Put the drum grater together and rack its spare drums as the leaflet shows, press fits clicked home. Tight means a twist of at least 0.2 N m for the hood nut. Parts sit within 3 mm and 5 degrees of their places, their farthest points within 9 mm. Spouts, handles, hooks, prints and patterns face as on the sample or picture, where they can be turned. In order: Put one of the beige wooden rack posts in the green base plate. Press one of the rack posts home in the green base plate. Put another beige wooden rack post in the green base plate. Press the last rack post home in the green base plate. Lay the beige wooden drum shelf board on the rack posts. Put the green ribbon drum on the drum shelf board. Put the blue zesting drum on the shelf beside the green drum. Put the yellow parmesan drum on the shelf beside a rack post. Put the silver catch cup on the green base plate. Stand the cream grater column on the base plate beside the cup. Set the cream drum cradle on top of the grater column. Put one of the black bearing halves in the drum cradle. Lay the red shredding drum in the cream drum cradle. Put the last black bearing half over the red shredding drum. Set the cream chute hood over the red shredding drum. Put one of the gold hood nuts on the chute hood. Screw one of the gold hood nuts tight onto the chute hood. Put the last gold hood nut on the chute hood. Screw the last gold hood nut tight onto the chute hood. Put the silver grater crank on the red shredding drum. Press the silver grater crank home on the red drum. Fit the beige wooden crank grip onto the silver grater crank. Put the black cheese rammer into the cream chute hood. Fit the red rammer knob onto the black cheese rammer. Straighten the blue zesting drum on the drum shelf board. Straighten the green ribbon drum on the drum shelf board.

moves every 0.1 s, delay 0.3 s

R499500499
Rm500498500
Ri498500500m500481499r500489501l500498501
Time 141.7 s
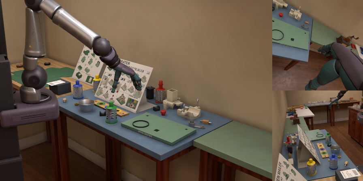C519 R488642649500600500591500541096t515488623i521606624m504606625r487607622l472604602e393543656

Ri496500500m500456485r500458494l502476507
Ri495500500m502445462r502437467l506446496
Rm502459456r503449447l507439468
Ri498500500m502482469r502477457l505461455
Rl501489465
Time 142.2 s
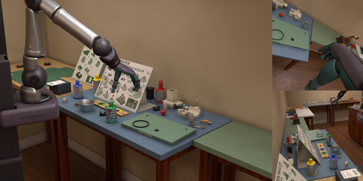C519 R488642649500600500591500541081t515488623i517606624m504561609r488563614l474577609e393543656

Rm500499494r500500496l500501484
Rm500500495r500500498l500501494
Rr500500495l501500497 B502503502
Rr500500498 B507510509
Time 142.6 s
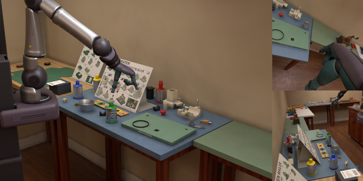C519 R488642649500600500591500541072t515488623i516605624m506543578r490540571l478539563e393543656

Rr500500498 B514521518
Rr500501499 B521532526
R500500505 B527541533
Rr500500499 B531548539
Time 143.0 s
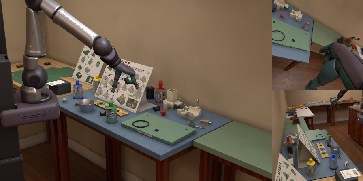C519 R488642656500600500590500543072t515488623i515605624m506544574r490540568l479539560e393543661

B534553544
B535555547
R499499500 B535556547
B534555546
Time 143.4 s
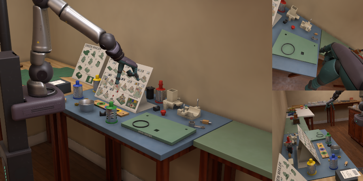C519 R490643692500600500585500553072t515488623i515605624m506544574r490540566l479539560e395543686

B533552543
B529546538
B525538532
B519528524
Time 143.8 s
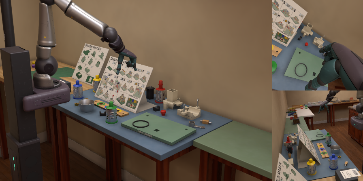C519 R486642735500600500577500564072t515488623i515605624m506544574r490540566l479539560e393543716

B513518516
B505508507
hold
hold
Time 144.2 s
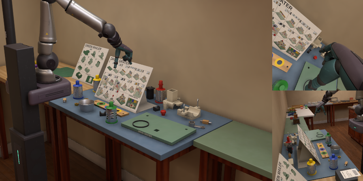C519 R481642759500600500572500569072t515488623i515605624m506544574r490540566l479539560e390543733

hold
hold
hold
hold
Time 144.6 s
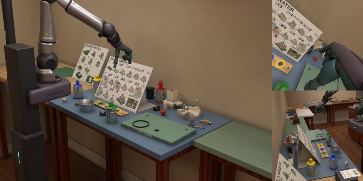C519 R481642759500600500572500569072t515488623i515605624m506544574r490540566l479539560e390543733

hold
hold
R496502502500498501500t500510501i500490501
R492505505499495502500t500512501i500489501
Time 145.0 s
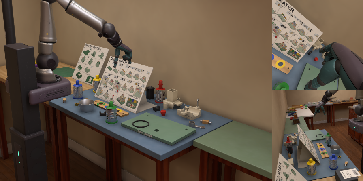C519 R481642760500600500572500569072t515488623i515605624m506544574r490540566l479539560e390543733

R484510511498490503500t500514501i500486501
R478514516496485504500t500512500i500487500
R471518521495481506500t500513500i500487500
R468521523495478507500t500513500i500488500
R466523525495477507500t500512500i500489500
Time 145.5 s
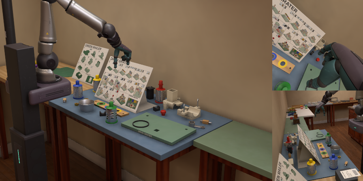C519 R478644762498600498567503574051t515501624i516591625m506544574r490540566l479539560e391543734

R465523525495477508500t500509500i500495500
R464523525495477508500t500502500i500496500
R464523526495477508500t500502500
R464523526495477507500t500502500i500496500l500500499
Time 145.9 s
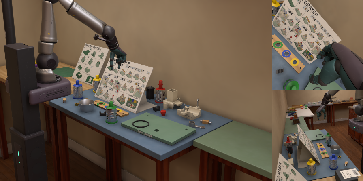C519 R468651769492599491547512587028t515517624i516576625m506544574r490540566l479539560e394544736

R465523526495477507500t501515497i501484497m500500498r500500498l500500498
R464523525495477507500t500506499i500494499m500500499r500500499l500500499
R464523525495477508500t500498500i499504500m500500501l500500501
R464523525495477508500r500500501l500500501
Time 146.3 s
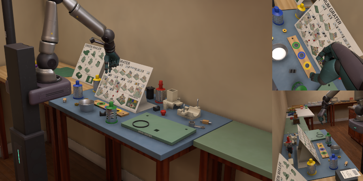C519 R456659778487597482521520596023t515520624i516572625m506544574r490540566l479539559e398545741

R464523526495476508500i499506501
R465523525495476507500
R464523525495477507500
R464523525495477507500
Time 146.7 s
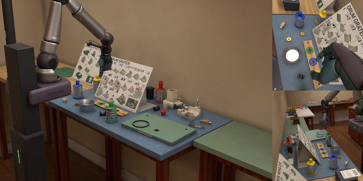C519 R444667786484595472494527596021t515522624i515572625m506543574r490540566l478539560e404548748

R463523525495477508500e511517535
R463523525495477508500e510519537
R464523525495477507500
R464523525495477507500
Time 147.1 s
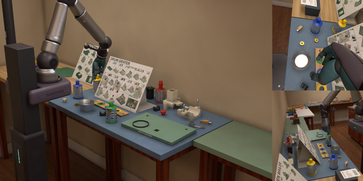C519 R433674795485592463466531589023t515521624i515573625m506543574r490540566l478539560e409552758

R463523525495477507500
R463523525495477508500
R463523525495477508500
R463523524495477507500
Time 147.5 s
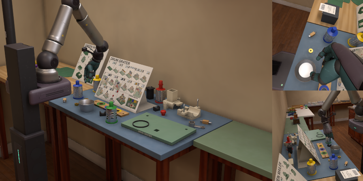C519 R421682803489588453442532575023t515521624i515573625m506543574r490540566l478539560e411559770

R463523524495477507500
R464523524495477507500
R464523524495477507500e490537541
R463523524495477508500
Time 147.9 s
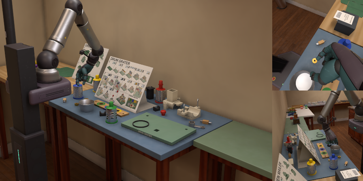C519 R410689811495584446422530555023t515521624i515573625m506543574r490540566l478539560e412569783

R463523524495477508500
R463523524495477507500
R464523524495477507500
R464523523495478507500
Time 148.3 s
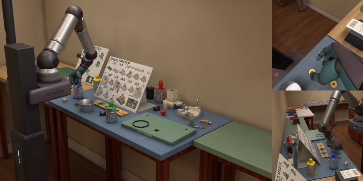C519 R398697820503580441408526530023t515521624i515573625m506543574r490540566l478539560e409581796

R466523521495479507500
R472523517496483506500
R479521512497487504500
R487517507498492502500
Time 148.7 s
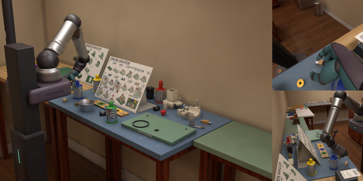C519 R387705828512577438402519504023t515521624i515573625m506543574r490540566l478539560e403596806

R494512503
R497507500
hold
R500501498
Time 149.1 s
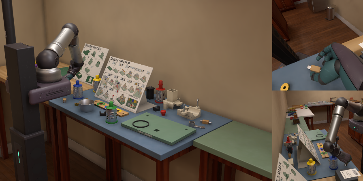C519 R380711832518576437402514489023t515521624i515573625m506543574r490540566l478539560e399606811

hold
hold
hold
hold
R500498497
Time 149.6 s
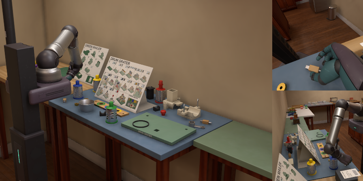C519 R380713833518576437402514488023t515521624i515573625m506543574r490540566l478539560e399607811

hold
hold
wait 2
R501502498t500504500i500496500
R501506497t501518496i502482496m500500498r500501498l501501498
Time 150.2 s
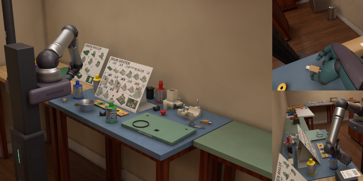C519 R380712832518576437402514488023t515521624i515573625m506543574r490540566l478539560e399607811

R502513496501499501500t500506499i500494499m500500499r500501500l501500500
R502518495t501519495i502482495m500500498r500501498l500500498e498514504
R502520496t499492502i499508502m500500501r500500501l500500501
R501520496
R500516498
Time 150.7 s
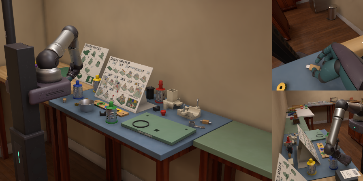C519 R380716831518576438402514488005t516533622i516561623m506543573r490541565l479539559e399609812

R501516498i497515504
Ri496519505
Ri495523506
Ri495527506
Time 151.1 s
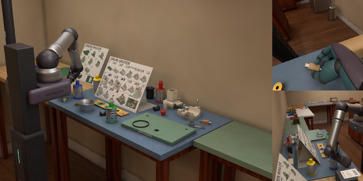C519 R380719831518576437402512488010t515525624i518555621m506543574r490541566l479539559e399612813

Ri494530506
Ri493534506
Ri492537505
R504512498t500495500i491543503
R503511497i490545502
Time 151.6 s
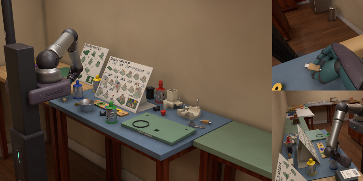C519 R380719831517576437402512488010t515524624i518555621m506543574r490541566l479539559e399613813

R502506497i490546500
R501493496500500499500i499503499
R499483497i500492500
R499477497i503481502
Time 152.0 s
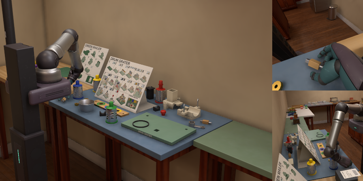C519 R381721831518576437402512487033t515520624i512592625m506543574r490541566l479539559e399614813

R500478499i503485501
R500483499i502490500
R500489499
hold
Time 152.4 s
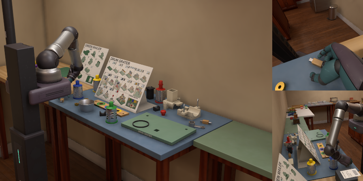C519 R380715831518576438402514487027t515519624i514579626m506543574r490541566l479539559e399608811

hold
hold
hold
R500498499500502499500t501501500i501496500
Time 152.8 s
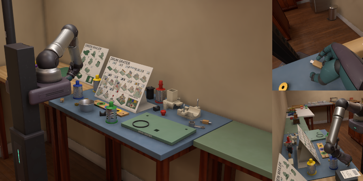C519 R380713831519576438402514487025t515519624i515575625m506543574r490541566l479539559e399606811

R500497499500504497500t501510498i501487498m500500498r500500498l500500499
R500496499500509493500t501504499i501495499m500501500r500499500l501500500
R500494499501513490500t500499500i500503500m500500501r500500501l500500501
R500493499501516488500t499495501i499507501r500500501l500500501
R500492499501518486500
R499491499501519485500
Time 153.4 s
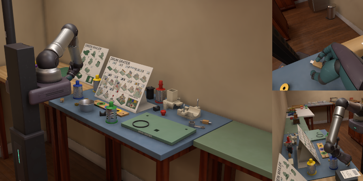C519 R380712831518575437402518493016t516525623i516567624m506544573r490540565l479539559e399603810

R499491499501520485500
R499491499501520485500e485477492
R500491499501520485500
R500491499501520485500
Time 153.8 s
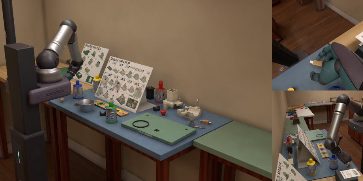C519 R380709831517573434407533513023t515521624i515573625m506543574r490540566l479539560e396596808

R499490499501520485500
R499491499501520485500
R499491499501520485500
R500491499501520485500
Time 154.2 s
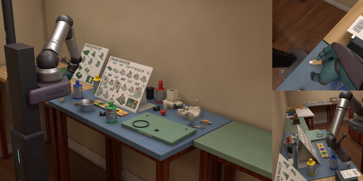C519 R380707831513571431419548533023t515520624i515573625m506543574r490540566l479539560e391588805

R500490499501520485500
R500490499501520485500
R499490499501519485500
R499491499501519485500
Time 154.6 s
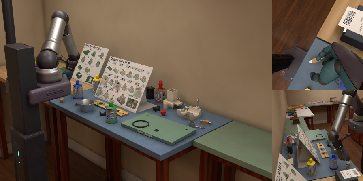C519 R380704831509569428438560550023t515520624i515573625m506543574r490540566l479539560e385582802

R500491499501520485500
R500491499501520485500
R500490499501520485500e468492490
R500490498501519485500
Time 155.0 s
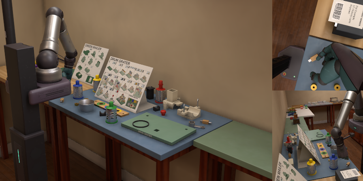C519 R379701831505569427462568562023t515520624i515573625m506543574r490540566l479539560e378577798

R499490499501519485500
R499491498501519485500
R500492499501518486500
R500495499501517487500
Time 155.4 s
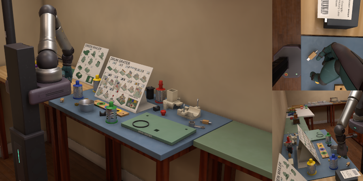C519 R379698831500569428489572569023t515520624i515573625m506543574r490540566l479539560e368575795

R500498498500516487500
R499502498500517487500
R499505498500517487500
R499506498501518486500
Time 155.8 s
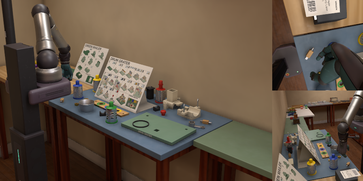C519 R379696831496570429514571569023t515520624i515573625m506543574r490540566l479539560e359575792

R500507498501519486500
R500507498501519485500
R500508499501519485500
R499508499501519485500
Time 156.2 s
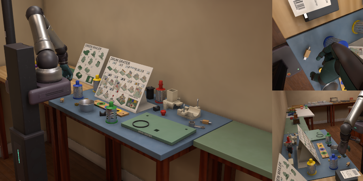C519 R378697831492571430538567564023t515520624i515573625m506543574r490540566l479539560e350578791

R499508499501519485500
R499508498501519485500
R499507498501520485500e474527499
R499507498501520485500e476528500
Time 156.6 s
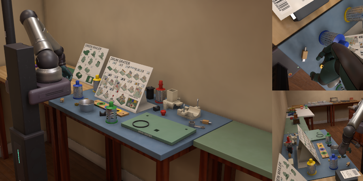C519 R378700831489573433562558553023t515520624i515573625m506543574r490540566l479539560e341585791

R499507498501519486500e478529500
R499508498500519486500
R499508498500519486500
R499508498500519485500
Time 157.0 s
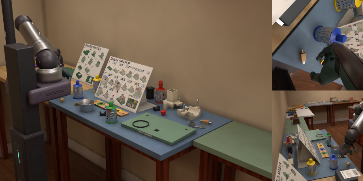C519 R378703831487576436581546537023t515520624i515573625m506543574r490540566l479539560e333593791

R500507498501519485500
R499508498501519486500
R499509499501518487500
R499511498500515489500
